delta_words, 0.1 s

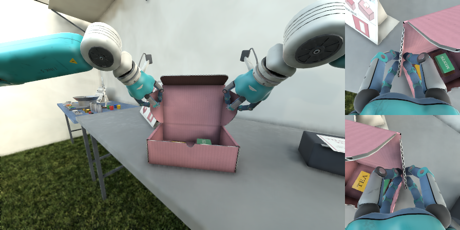R 188 57 365, -11 60 79, 77 56 -32, 12, tips 0 -11 121, 12 0 122, 0 15 121, -10 0 120. L -58 55 409, 39 61 69, 83 -55 2, 12, tips 0 11 123, 13 0 123, 0 -14 122, -10 0 120. Base. Head 10 14. Camera 225, 0 25 97, 100 0 0

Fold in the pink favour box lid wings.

R right 8 away 1 ccw 10 open 31t500486501i517500501m500517502r485500503 L left 7 away 4 cw 10 open 31t500514500i515500500m500482500r485500502 B500500500
